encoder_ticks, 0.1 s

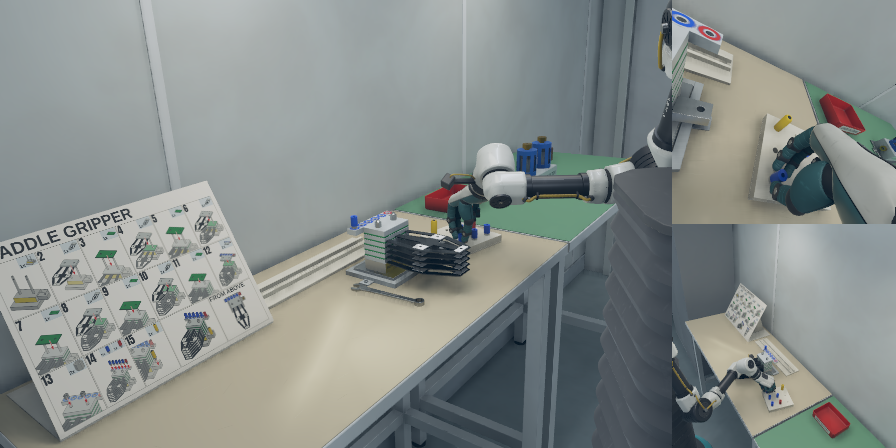R joints -9 31 102 -6 -77 70, 371 -476 894, 1 -3 -100, 50 -87 4, 10, tips 16 34 124, 24 59 125, 6 59 125, -10 40 66, -22 39 59. Torso joints 463. Base. Camera 383 853 1394, 20 -92 -33, -98 -19 -7
1947,2396,3207,1975,1176,2846,10,16,34,124,24,59,125,6,59,125,-10,40,66,-22,39,59,463,0,0,2048

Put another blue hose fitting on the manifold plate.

1947,2397,3207,1975,1176,2846,3,15,38,124,24,55,125,6,55,125,-10,40,66,-21,39,59,463,0,0,2048
